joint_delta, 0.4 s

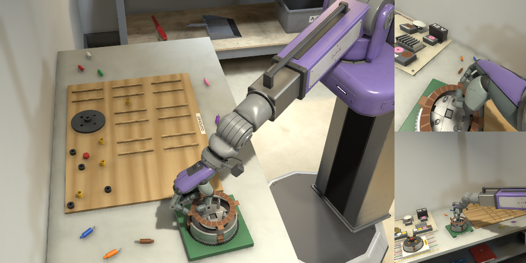R joints -23 82 89 -17 -45 52, 693 262 936, 7 26 -96, 96 -27 -1, 2, tips 17 31 104, 18 63 105, 7 33 70, -8 29 64, -17 31 56. Torso joints 705. Base. Camera 997 916 1847, -32 -67 -67, -90 43 0

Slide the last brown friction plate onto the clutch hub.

R500476504494525510498t499502498i501495497m500500500r500500499l500500502 B500500500
